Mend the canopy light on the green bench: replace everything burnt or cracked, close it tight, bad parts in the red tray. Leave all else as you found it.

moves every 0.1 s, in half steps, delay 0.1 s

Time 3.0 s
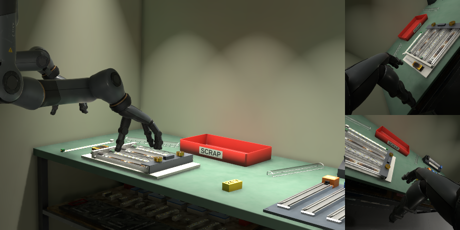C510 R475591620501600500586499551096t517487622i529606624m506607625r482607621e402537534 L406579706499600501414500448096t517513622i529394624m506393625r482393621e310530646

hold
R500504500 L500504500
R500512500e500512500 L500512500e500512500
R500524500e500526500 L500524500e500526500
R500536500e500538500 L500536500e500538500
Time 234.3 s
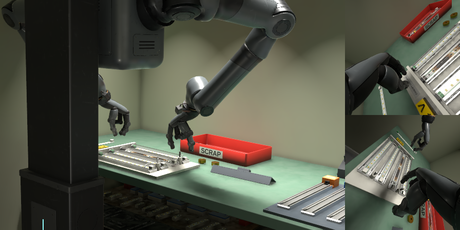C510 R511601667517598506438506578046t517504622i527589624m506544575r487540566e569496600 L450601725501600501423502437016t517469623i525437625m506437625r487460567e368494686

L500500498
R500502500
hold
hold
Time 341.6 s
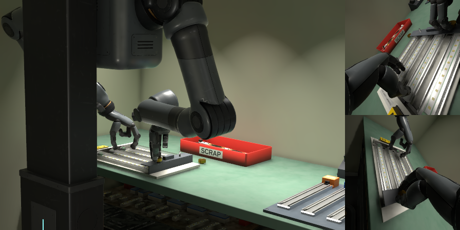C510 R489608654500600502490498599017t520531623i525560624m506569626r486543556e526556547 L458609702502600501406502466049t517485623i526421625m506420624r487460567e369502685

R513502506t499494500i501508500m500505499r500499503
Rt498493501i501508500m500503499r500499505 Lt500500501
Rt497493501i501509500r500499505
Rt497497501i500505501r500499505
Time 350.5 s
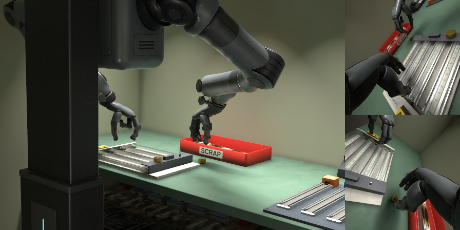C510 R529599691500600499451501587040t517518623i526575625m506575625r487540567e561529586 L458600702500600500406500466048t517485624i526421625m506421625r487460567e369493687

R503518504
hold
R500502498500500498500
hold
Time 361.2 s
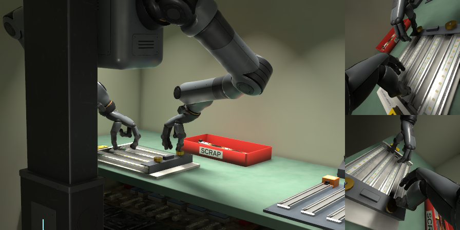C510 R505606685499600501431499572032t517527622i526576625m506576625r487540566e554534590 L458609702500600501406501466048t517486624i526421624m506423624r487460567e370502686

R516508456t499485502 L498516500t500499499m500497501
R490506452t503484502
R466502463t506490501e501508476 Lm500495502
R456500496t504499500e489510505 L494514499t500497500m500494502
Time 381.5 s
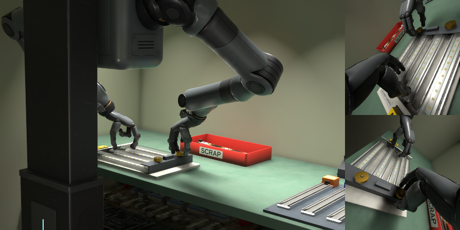C510 R509607676500600500440500580040t516518624i526575625m506575624r487540566e559532581 L458609702501600502406502466049t517486623i526421625m506421625r487460567e369503685

R506456501 L500456502m500491501
R510440487500508500500 L495430509500498502500m500511498
R526438457500522500500 L478430533500488502500m500516497
R539446430500536500500 L460436559500478500500m500514497
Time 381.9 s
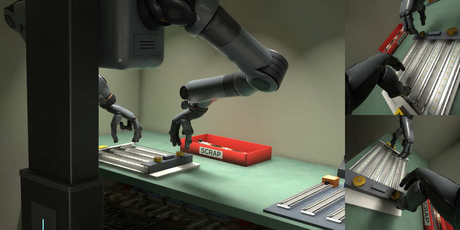C510 R511599676500600500442500581040t516518624i526575625m506575624r487541566e562529578 L458600703500600500406500466056t517486623i526421625m506407627r487460567e369493687

R549450418500544500500 L451440580500470500500
R551452418498544500500e510480392 L448444588500468500500
R545458429498538500500 L455452583500472500500m500501500
R537466444498532500500 L461462570500476502500
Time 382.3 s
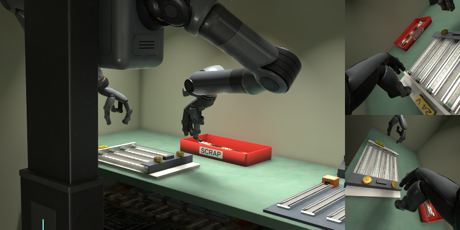C510 R520587660500600500467500595040t516518624i526575625m506575624r487541566e565527557 L448587718500600500415500448049t517486623i526421625m506420624r487460567e367478684

R525478463498522500500 L474472549500484500500
R515488478498512500500 L484484528500490500500
L492494513
hold
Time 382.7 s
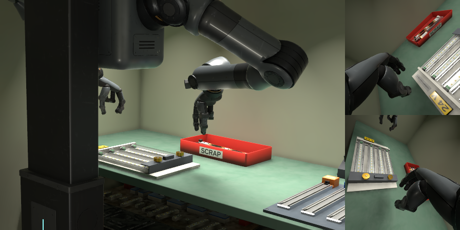C510 R526582651500600500484500599040t516518624i526575625m506575624r487541566e565523545 L442580729500600500422500437049t517486623i526421625m506421624r487460567e367471683

R500502500500500500500
hold
hold
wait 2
R498500498
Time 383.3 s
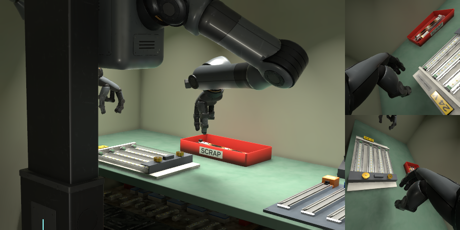C510 R526582651500600500485500599040t516518624i526575625m506575624r487541566e565523545 L442580730500600500422500437049t517486623i526421625m506421624r487460567e367471683

R497498496
hold
hold
hold
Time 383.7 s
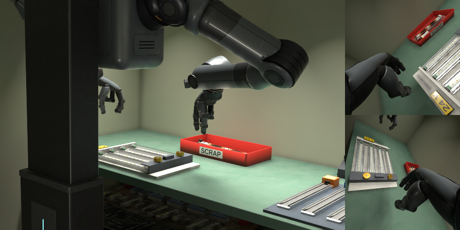C510 R525581650500600500485500599040t516518624i526575625m506575624r487541566e565523544 L442580730500600500422500437049t517486623i526421625m506421624r487460567e367471683

hold
hold
hold
hold
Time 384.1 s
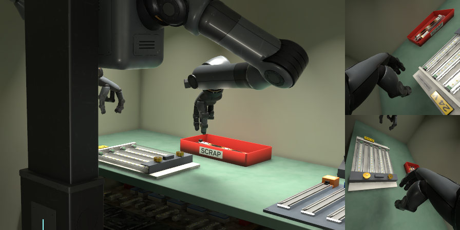C510 R525581650500600500485500599040t516518624i526575625m506575624r487541566e565523544 L442580730500600500422500437049t517486623i526421625m506421624r487460567e367471683

hold
hold
hold
hold
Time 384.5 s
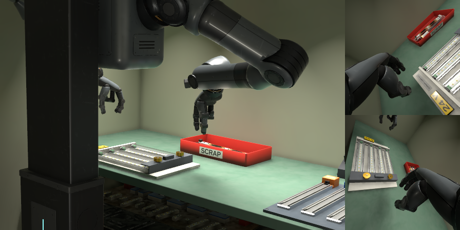C510 R525581650500600500485500599040t516518624i526575625m506575624r487541566e565523544 L442580730500600500422500437049t517486623i526421625m506421624r487460567e367471683

done
